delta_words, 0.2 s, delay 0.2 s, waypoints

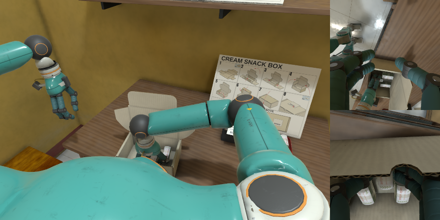R -74 649 546, 6 97 23, -97 0 24, 26, tips 0 -23 145, 12 21 146, -12 21 146. L -349 446 611, 14 99 -3, 11 2 99, 32, tips 0 25 145, 12 -24 146, -12 -24 146. Base. Camera 676, -2 59 80, 100 4 0

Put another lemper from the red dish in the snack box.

R right 0 tipaway 0 open 5t500497500i500503500m500503500 L up 1 tipaway 0 open 1t500500500i500500500m500500500 B500499500
